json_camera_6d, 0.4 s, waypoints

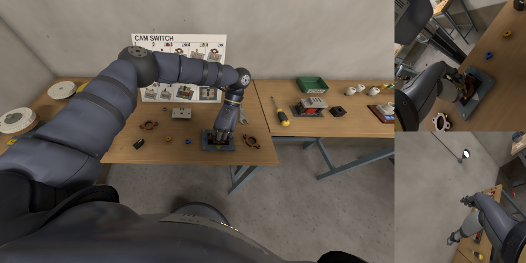R 504 -63 123, -20 -79 58, 98 -17 11, 96, tips 15 -12 123, 21 106 124, 4 106 125, -13 107 122, -28 104 102. L 88 11 575, 1 57 82, 40 -76 52, 15, tips 15 -32 124, 21 -58 124, 3 -65 126, -12 -58 121, -28 -59 109. Head 14 56. Camera 1394, 0 -56 -83
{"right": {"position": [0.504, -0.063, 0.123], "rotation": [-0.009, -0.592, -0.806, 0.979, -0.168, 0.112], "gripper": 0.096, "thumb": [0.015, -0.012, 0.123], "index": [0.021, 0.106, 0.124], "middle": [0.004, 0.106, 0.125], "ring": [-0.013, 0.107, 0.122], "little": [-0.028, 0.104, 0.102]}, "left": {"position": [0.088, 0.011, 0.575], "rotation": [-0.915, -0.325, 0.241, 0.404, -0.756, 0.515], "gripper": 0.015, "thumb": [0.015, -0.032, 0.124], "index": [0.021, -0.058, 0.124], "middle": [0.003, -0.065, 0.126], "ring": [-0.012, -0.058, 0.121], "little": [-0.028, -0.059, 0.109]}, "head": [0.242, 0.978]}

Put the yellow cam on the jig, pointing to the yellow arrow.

{"right": {"position": [0.505, -0.063, 0.123], "rotation": [-0.009, -0.592, -0.806, 0.979, -0.168, 0.112], "gripper": 0.096, "thumb": [0.015, -0.012, 0.123], "index": [0.021, 0.106, 0.124], "middle": [0.004, 0.106, 0.125], "ring": [-0.013, 0.107, 0.122], "little": [-0.028, 0.104, 0.102]}, "left": {"position": [0.088, 0.015, 0.582], "rotation": [-0.914, -0.325, 0.242, 0.404, -0.757, 0.514], "gripper": 0.001, "thumb": [0.015, -0.046, 0.120], "index": [0.021, -0.053, 0.122], "middle": [0.004, -0.056, 0.122], "ring": [-0.012, -0.058, 0.121], "little": [-0.028, -0.059, 0.109]}, "head": [0.240, 0.978]}
